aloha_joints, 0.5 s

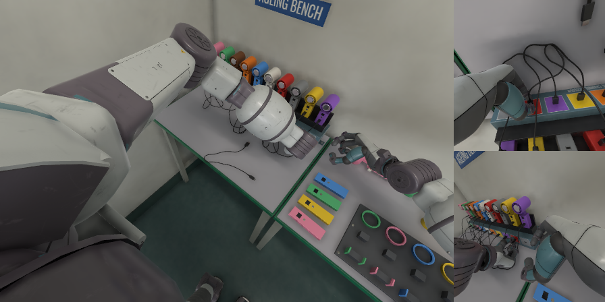R joints 57 49 -70 101 61 -25 58, 674 -60 136, -7 70 -71, 99 11 1, 21, tips 24 29 133, 25 86 135, 9 54 93. L joints 87 24 -121 91 25 -59 -60, 763 96 47, 95 22 -21, 17 17 97, 0, tips 21 -44 152, 24 -72 154, 9 -54 85. Torso joints 555. Base. Camera 107 39 743, 48 31 -82, 54 -84 0
[1.525, 0.422, -2.113, 1.586, 0.441, -1.030, -1.041, 0.00, 0.021, -0.044, 0.152, 0.024, -0.072, 0.154, 0.009, -0.054, 0.085, 0.986, 0.857, -1.224, 1.761, 1.063, -0.439, 1.009, 0.17, 0.024, 0.029, 0.133, 0.025, 0.086, 0.135, 0.009, 0.054, 0.093, 0.555, 0.000, 0.000, 0.000]

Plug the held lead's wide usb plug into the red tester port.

[1.535, 0.419, -2.122, 1.594, 0.446, -1.033, -1.032, 0.11, 0.021, -0.036, 0.153, 0.023, -0.081, 0.155, 0.009, -0.055, 0.096, 0.988, 0.858, -1.223, 1.763, 1.063, -0.440, 1.009, 0.16, 0.024, 0.031, 0.133, 0.025, 0.085, 0.135, 0.009, 0.054, 0.093, 0.554, 0.000, 0.000, 0.000]
